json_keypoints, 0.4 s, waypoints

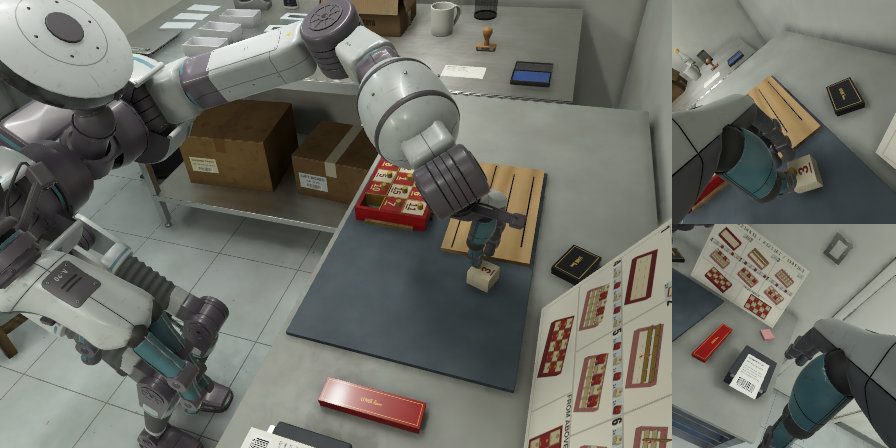R 591 -416 283, -1 0 -100, 100 0 -1, 119, tips 21 -14 152, 30 130 154, 6 130 155. L 882 75 82, -1 -1 -100, -16 -99 1, 14, tips 22 -41 153, 34 -75 155, 9 -76 154. Base. Camera 957 -644 765, -33 69 -65, 93 36 -9
{"right": {"points": [592.1, -416.0, 402.6, 521.3, -415.9, 283.3, 660.3, -416.0, 281.8], "thumb": [21.3, -13.6, 151.9], "index": [29.9, 129.6, 153.6], "middle": [5.8, 130.3, 154.5]}, "left": {"points": [882.9, 77.1, 201.6, 879.1, 58.5, 81.9, 884.6, 92.3, 81.3], "thumb": [21.6, -40.7, 153.1], "index": [34.1, -75.3, 154.8], "middle": [9.1, -75.5, 154.3]}, "base": [0.0, 0.0, 0.000]}

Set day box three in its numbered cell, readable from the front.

{"right": {"points": [591.8, -415.9, 402.8, 521.1, -415.8, 283.5, 660.1, -415.9, 282.1], "thumb": [21.2, -13.5, 151.9]}, "left": {"points": [881.2, 78.0, 180.6, 879.7, 59.4, 60.8, 885.2, 93.4, 60.4], "thumb": [21.6, -40.5, 152.7], "middle": [8.7, -75.6, 154.3]}, "base": [0.1, 0.1, 0.000]}
